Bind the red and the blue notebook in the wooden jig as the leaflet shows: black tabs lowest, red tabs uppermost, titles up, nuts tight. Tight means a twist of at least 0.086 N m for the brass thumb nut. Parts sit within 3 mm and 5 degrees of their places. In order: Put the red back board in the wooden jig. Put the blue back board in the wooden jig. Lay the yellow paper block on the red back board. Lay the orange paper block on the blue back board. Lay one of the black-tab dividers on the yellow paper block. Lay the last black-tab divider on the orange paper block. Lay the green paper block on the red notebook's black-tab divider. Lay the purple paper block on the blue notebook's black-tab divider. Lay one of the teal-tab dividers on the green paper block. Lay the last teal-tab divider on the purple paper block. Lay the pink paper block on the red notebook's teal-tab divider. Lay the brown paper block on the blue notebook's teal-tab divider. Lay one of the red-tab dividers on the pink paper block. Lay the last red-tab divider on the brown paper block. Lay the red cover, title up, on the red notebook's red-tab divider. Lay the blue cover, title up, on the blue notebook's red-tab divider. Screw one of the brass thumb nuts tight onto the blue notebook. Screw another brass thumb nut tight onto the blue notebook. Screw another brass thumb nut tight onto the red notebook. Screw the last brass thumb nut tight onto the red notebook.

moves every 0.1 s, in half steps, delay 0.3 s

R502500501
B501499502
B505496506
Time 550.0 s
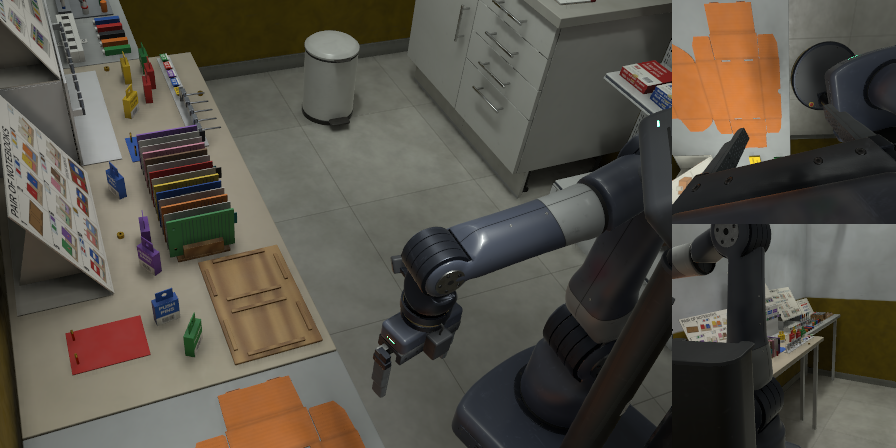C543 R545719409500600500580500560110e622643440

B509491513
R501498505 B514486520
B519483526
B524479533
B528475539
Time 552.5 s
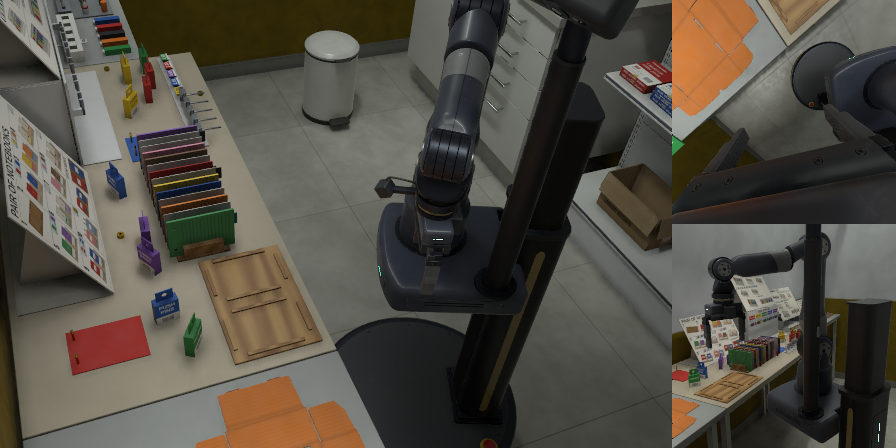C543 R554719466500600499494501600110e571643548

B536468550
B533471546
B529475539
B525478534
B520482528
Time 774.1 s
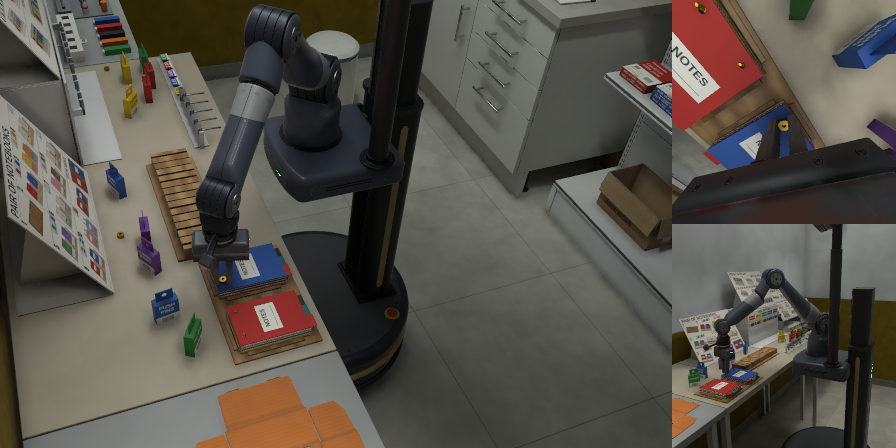C543 R463785509500600500400500500014e484673571

R501500503499622502500
R501498503501622503500
R501498503502620501500
R501500503500618500500
R501500503500620500500
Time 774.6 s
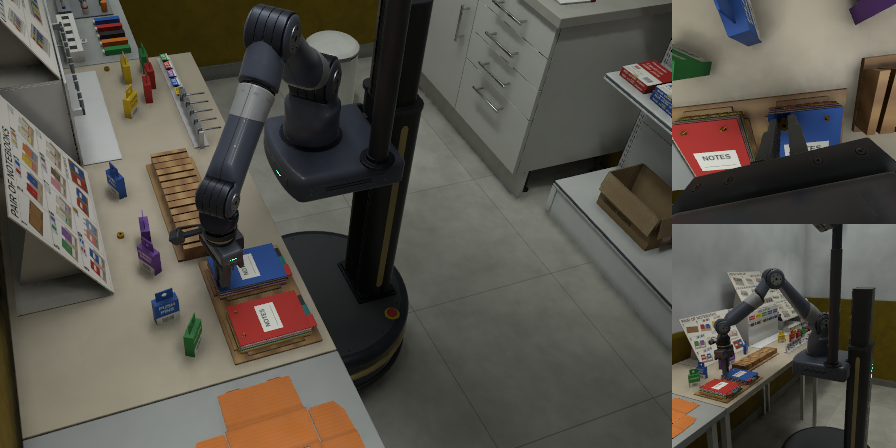C543 R463785509500600500468500595014e484673571

R502498501502622501500
R502500501502620501500
R502500501501622503500
R501500503501620503500
R501500503500612500500
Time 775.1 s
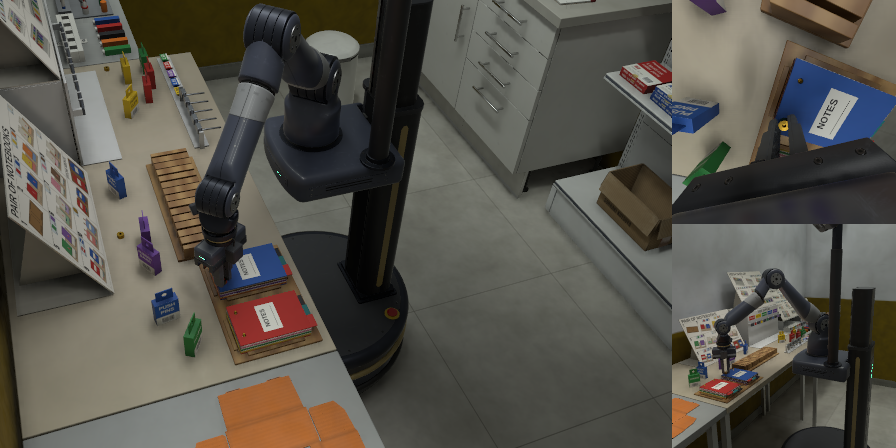C543 R463785509501600500562499578014e484673571

R499500502500572500500
hold
hold
hold
hold
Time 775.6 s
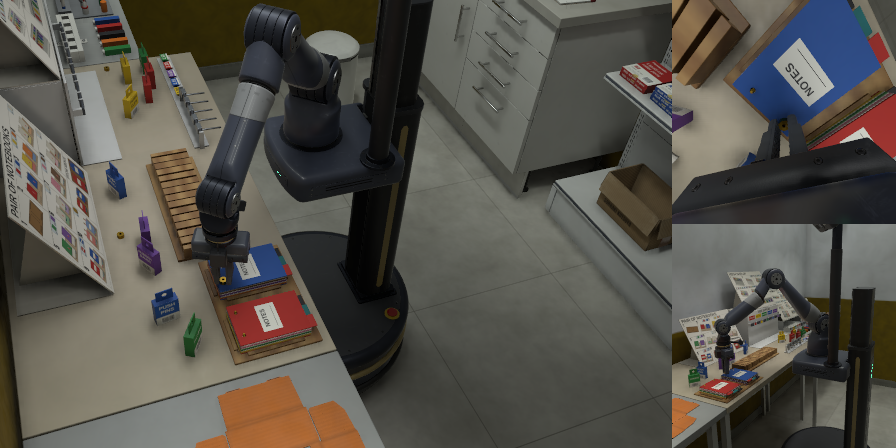C543 R464785509501600500600500492014e484673571

R499500502499500502510
R499500502499500502508
hold
hold
R502498501500474500500
R502498501500426500500
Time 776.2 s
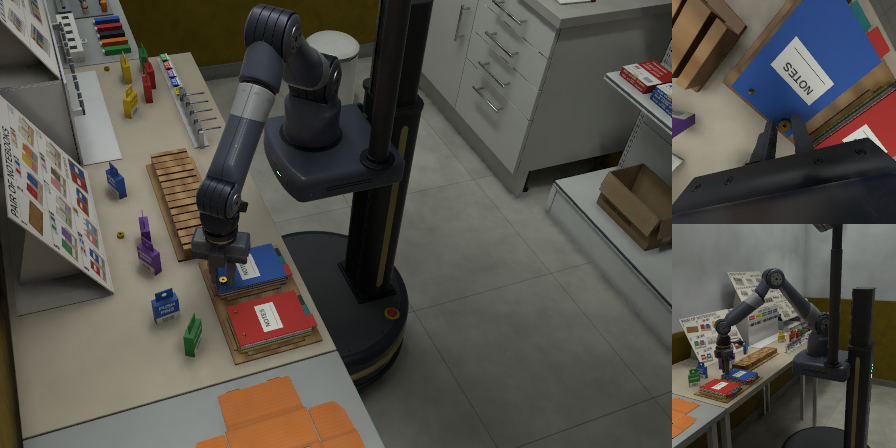C543 R463786509500600500600500491022e485673571

R501498503499392497500
R501498503499380497500
R501498503500382500500
R501498503500378500500
R501498503498380499500
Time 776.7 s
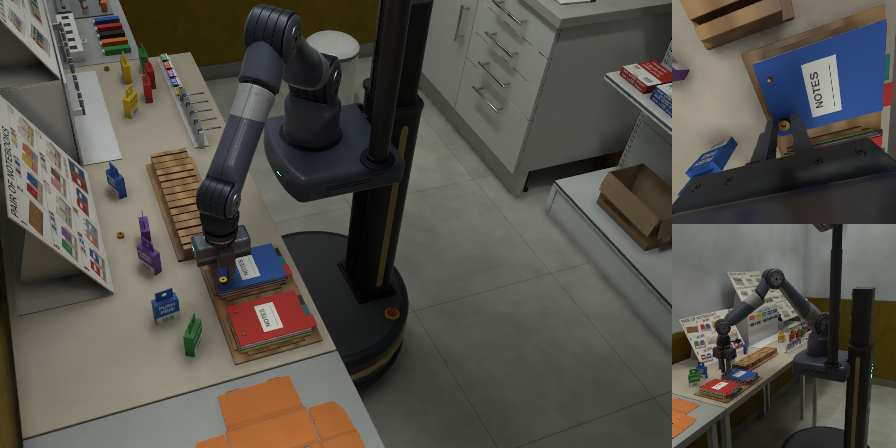C543 R463786509501600500588499547022e484673571

R499498502498380499500
R499498502500382500500
R499500502500378500500
R501500503501378498500
R501498503501380498500
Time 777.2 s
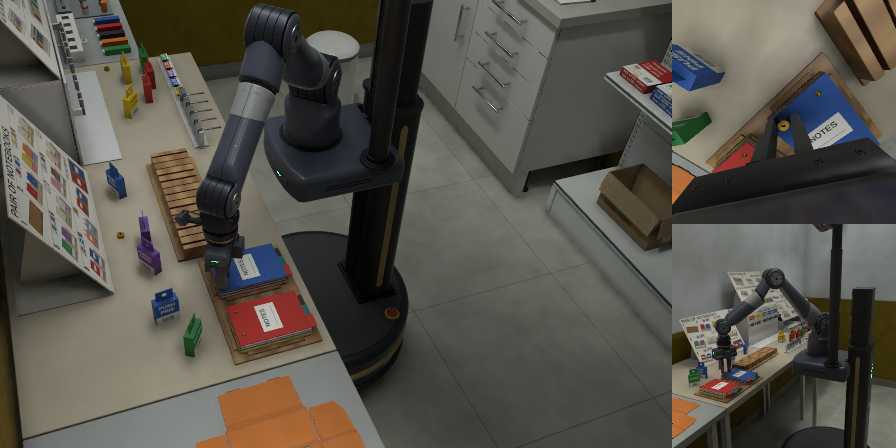C543 R463785509500600500497500600022e484673571

R502498501500380500500
R502498501498378499500
R501500503498380499500
R499500502500382500500
R499498502500380500500
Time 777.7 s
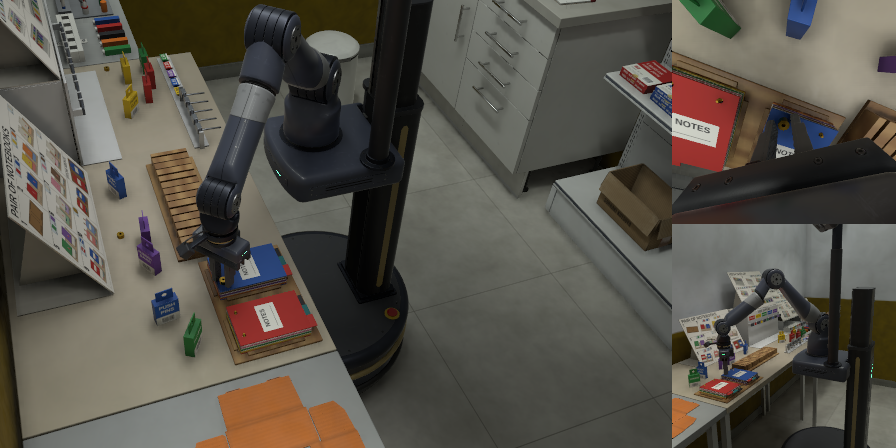C543 R464786509500600500404500528022e485673571

R501498503500380500500
R501498503500378500500
R501498503500380500500
R499498502500380500500
R499500502500382500500
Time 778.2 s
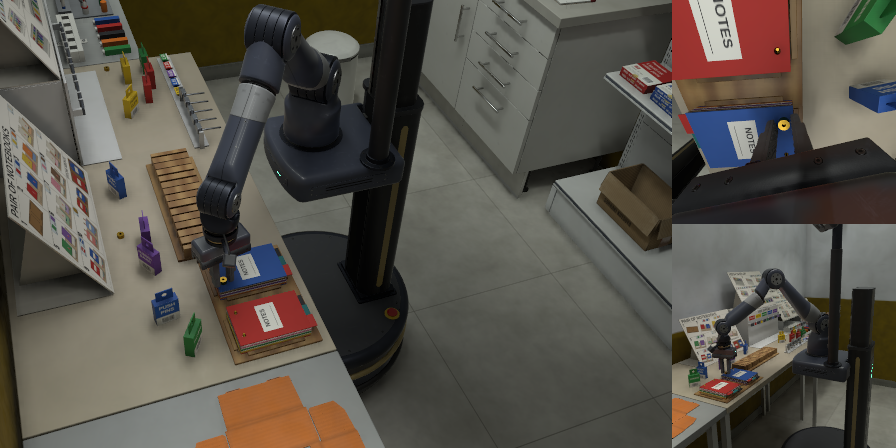C543 R463786509500600500432500426022e485673571

R501500503501382498500
R501498503499380497500
R500498500498380499500
R502498501498380499500
R501500503500406500478
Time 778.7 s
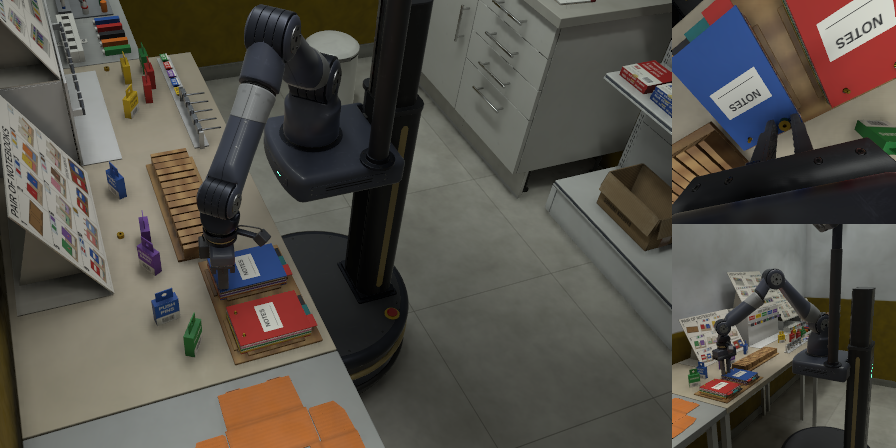C543 R463786509500600500527500404022e485673571

R501498503500456500500
R501498503500490500500
hold
R501498503500526500500
R499498502500574500500
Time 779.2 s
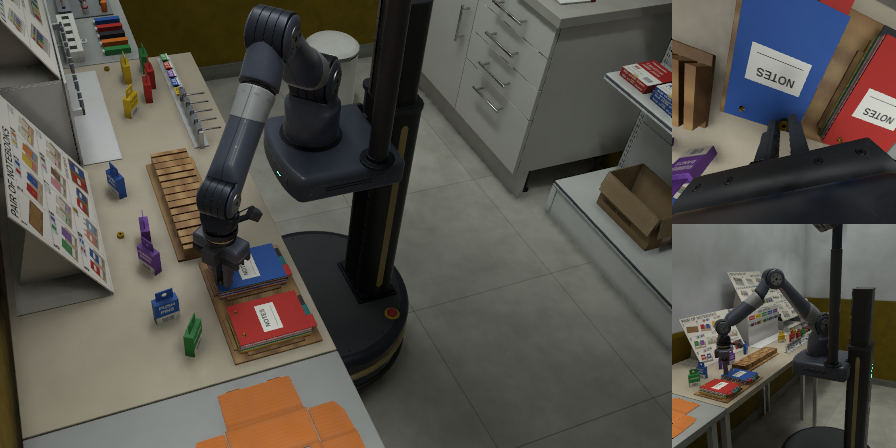C543 R463786509500600500586500449015e485673571

R499498502500608500500
R501498503499618502500
R501498503499620502500
R501498503500622500500
R501498503500620500500
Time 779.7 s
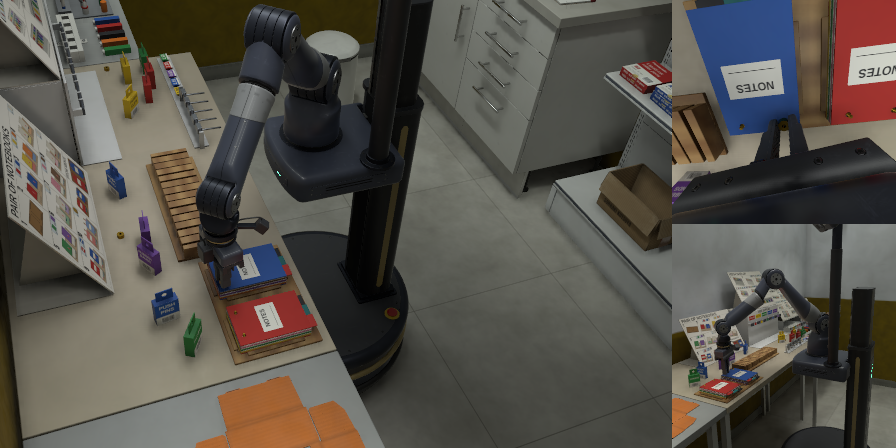C543 R463786509500600500544500410015e484673571

R501498503502620501500
R502498501502618501500
R502498501500618500500
R501498503500622500500
R501498503500622500500
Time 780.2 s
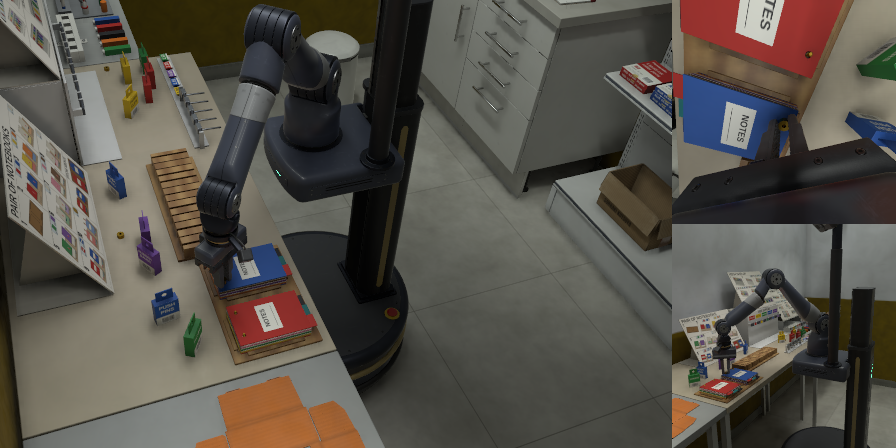C543 R463786509500600500429500429015e485673571

R501498503500620500500
R501498503502620501500
R501498503502622501500
R501498503500622500500
R501500503499618502500
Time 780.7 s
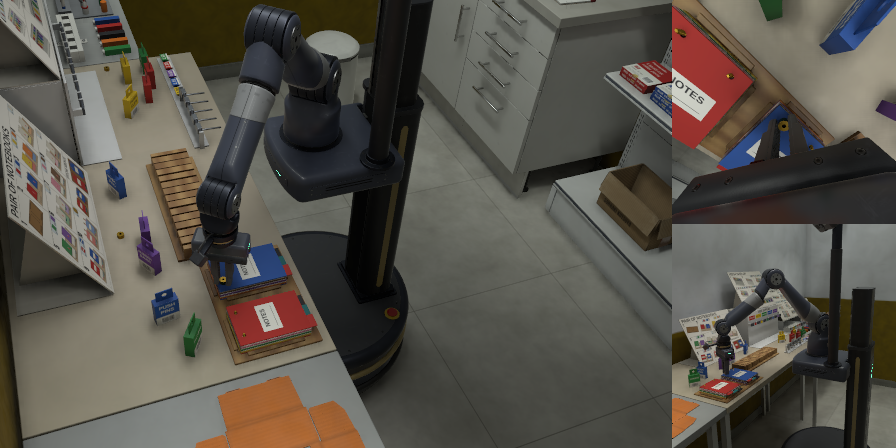C543 R463786509500600500406500533015e484673571

R501500503502620501500
R501498503500622500500
R501498503500622500500
R501500503502620501500
R501500503502620501500
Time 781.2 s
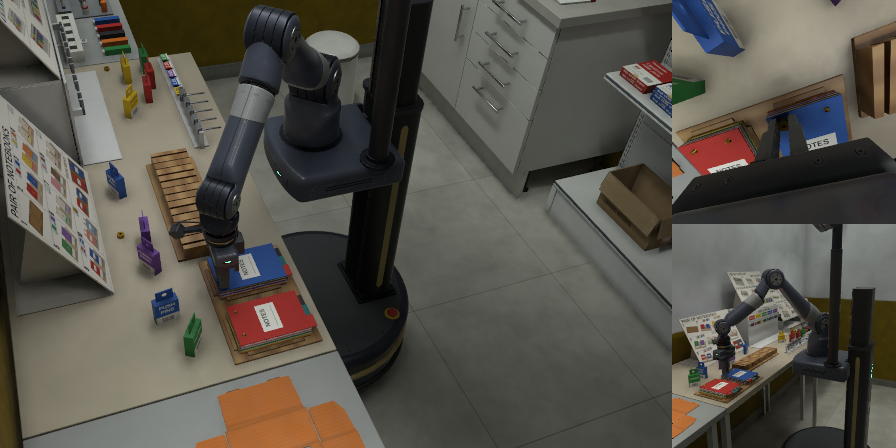C543 R463786509501600500478500598015e484673571

R501500503501620503500
R501500503500620500500
R502500501500618500500
R502500501500622500500
R501500503500594500500
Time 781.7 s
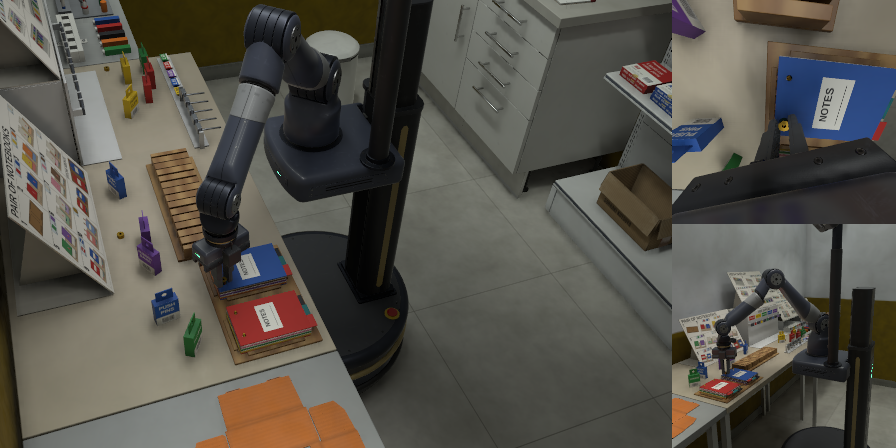C543 R463786509500600500585500553015e484673571

R501500503500546500500
hold
hold
hold
hold
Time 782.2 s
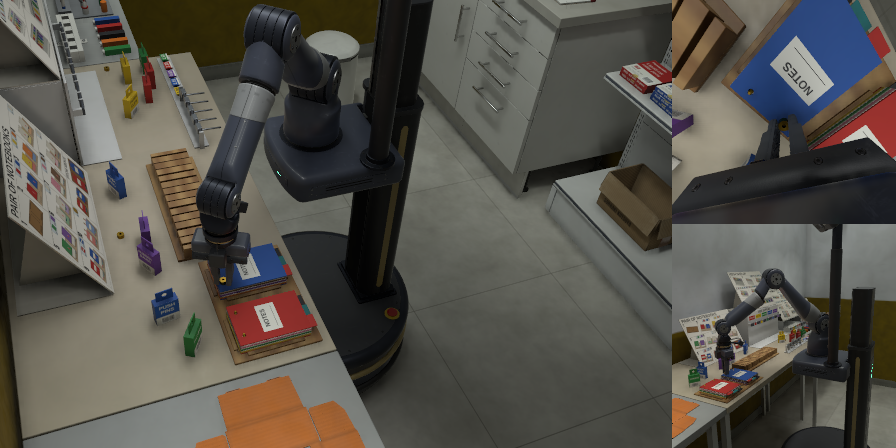C543 R463786509500600499600500490015e484673571

R499500502500500500510
R499500502500500500507
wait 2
R501496503500474500500
R501498503500426500500
R502498501500392500500
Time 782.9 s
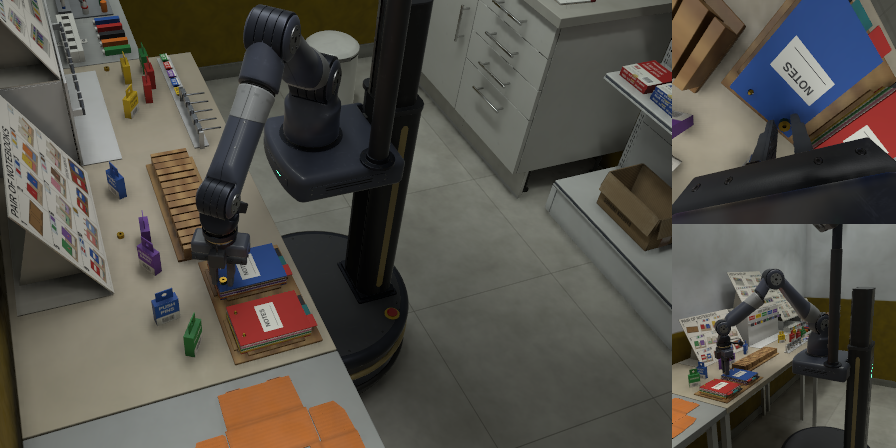C543 R463786509500600500600500491022e484673571

R502498501500382500500
R501498503500378500500
R501498503498380499500
R499498502499382497500
R499498502501380498500
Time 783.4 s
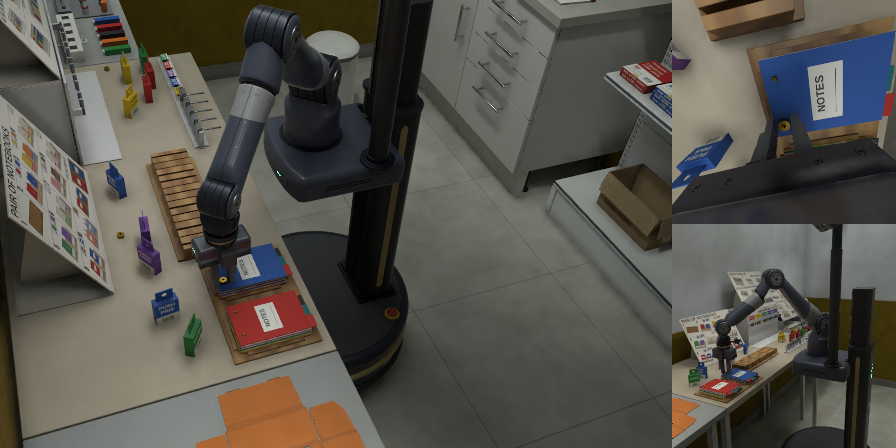C543 R464786509500600500583500556022e485673571

R501500503500378500500
R501500503500380500500
R499498502500382500500
R500498500498382499500
R502498501498380499500
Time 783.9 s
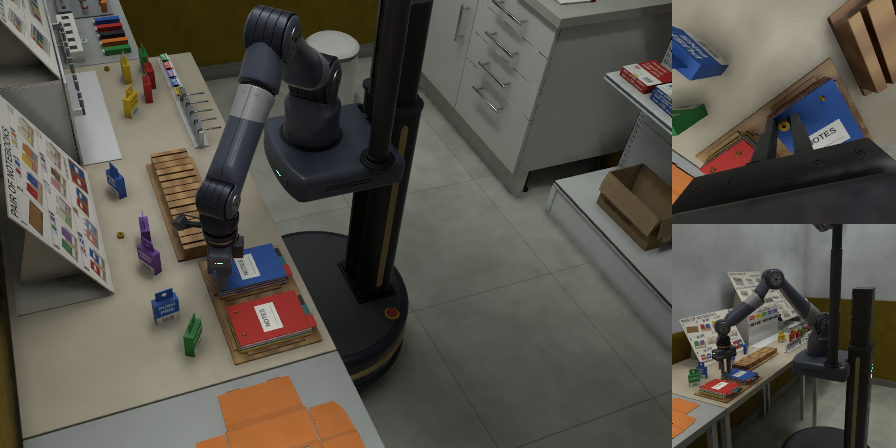C543 R463786509500600500473500596022e484674571

R501498503500380500500
R501498503500380500500
R501498503501378498500
R499498502500380500500
R499500502500380500500
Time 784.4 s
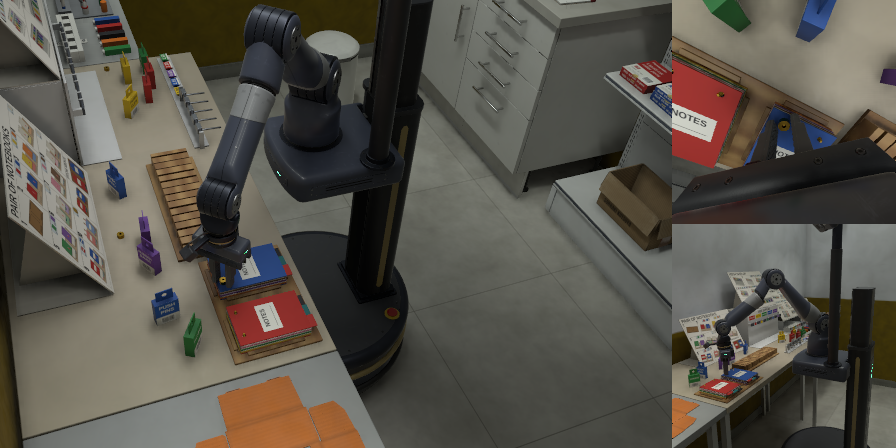C543 R463786509500600500404500530022e485673571

R501498503500380500500
R501498503500382500500
R501498503500380500500
R501498503500380500500
R500498500499380497500
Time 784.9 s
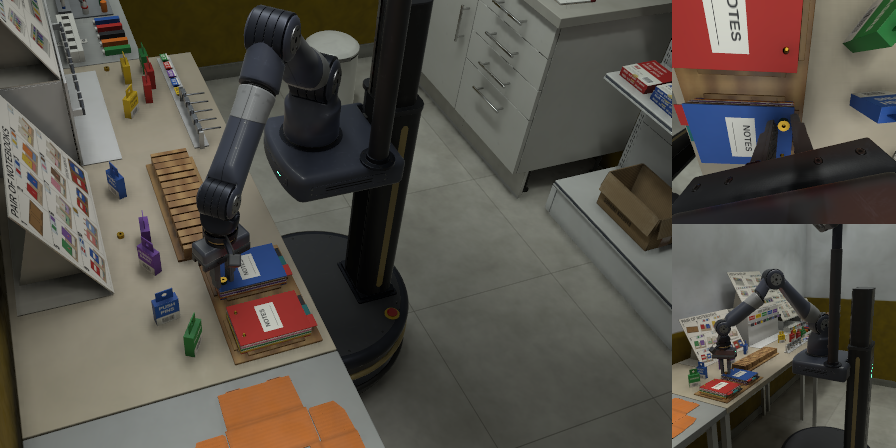C543 R463786509500600500441500419022e485673571

R500498500499380497500
R501500503500382500500
R501500503500380500500
R501498503498406499478
R499498502498454499500
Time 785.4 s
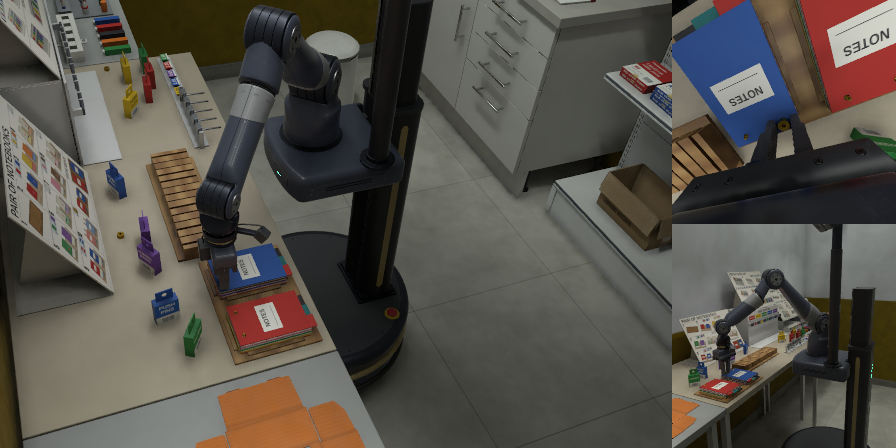C543 R463786509500600500547500412022e484673571

hold
hold
R501498503500526500500
R501498503500574500500
R501498503500608500500
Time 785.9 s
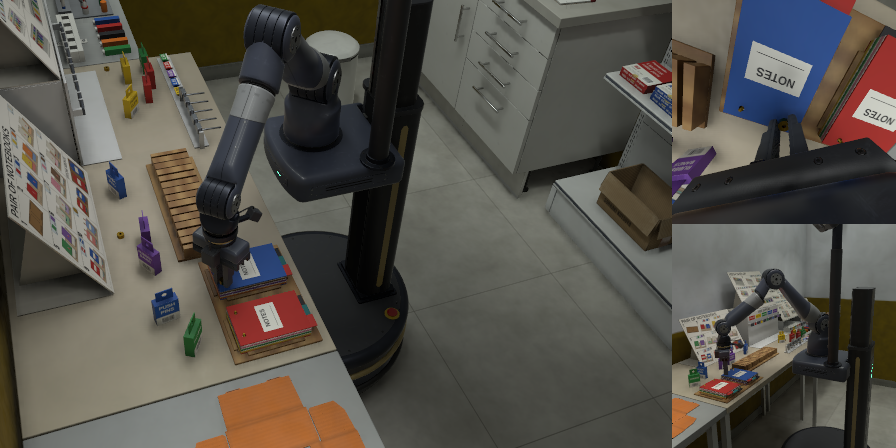C543 R463786509500600500586500449014e484673571

R501498503502618501500
R501498503502620501500
R501498503501620503500
R501498503499618502500
R501498503500622500500
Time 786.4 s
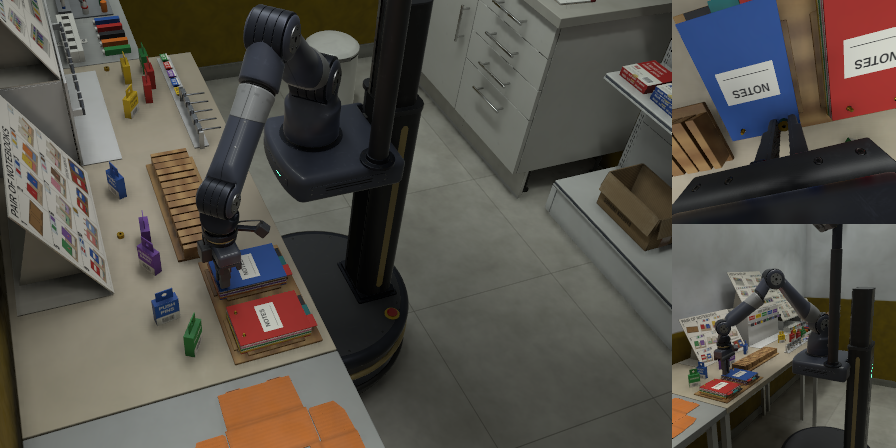C543 R463786509500600500533500405014e484673571

R501498503500622500500
R502498501500620500500
R502498501500620500500
R501498503500622500500
R501498503500620500500
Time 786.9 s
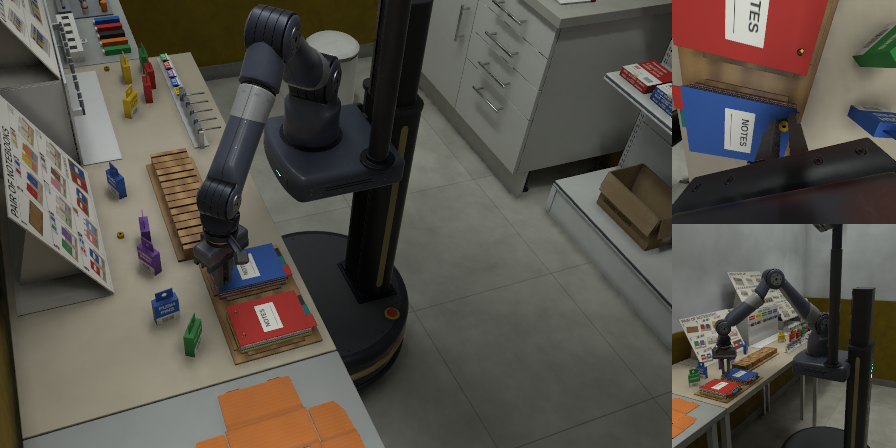C543 R463786509499600500429500430014e485673571

R501498503500620500500
R501498503500620500500
R501498503500620500500
R501498503500622500500
R501498503502622501500
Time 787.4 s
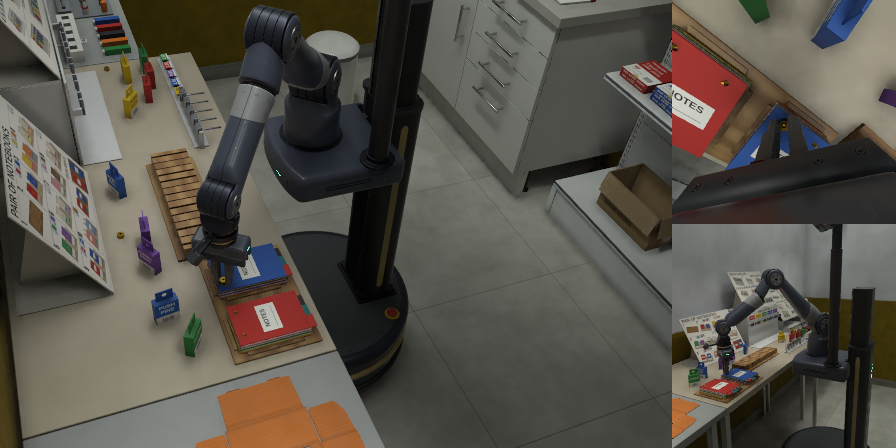C543 R463786509500600500410500543014e484673571

R501498503502618501500
R501498503500620500500
R501498503499622502500
R501500503502620501500
R502500501500620500500
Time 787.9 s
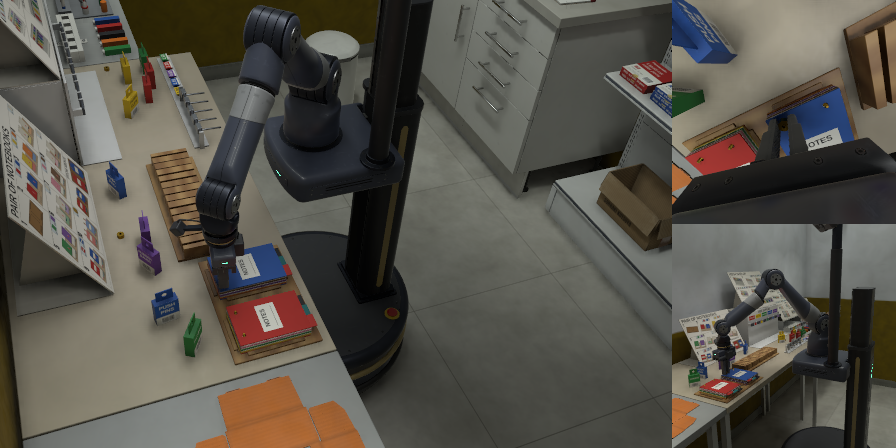C543 R463786509500600500489500599014e484674571

R502498501499620502500
R502500501500622500500
R501500503500620500500
R501500503500594500500
R501500503500546500500
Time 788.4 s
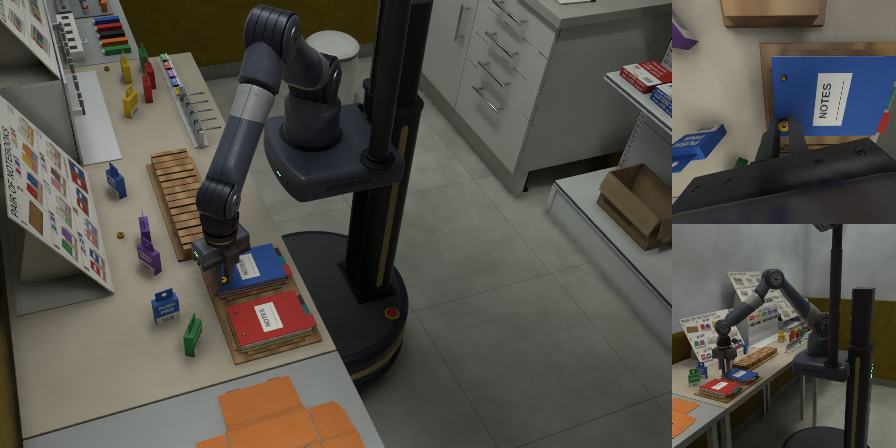C543 R463786509500600500585500553014e484673571

hold
hold
hold
hold
R501498503500500500510
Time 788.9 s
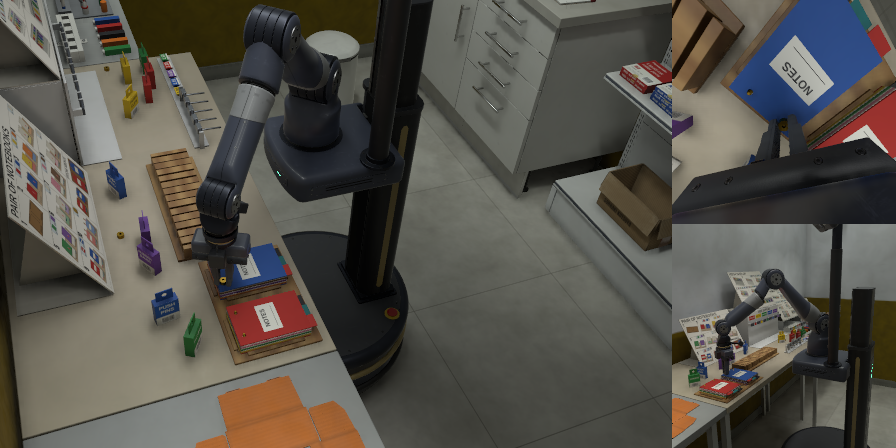C543 R464786509500600499600500490014e484673571

R501498503500500500508
R499498502
hold
R499498502500472500500
R502498501500426500500
R502498501500392500500
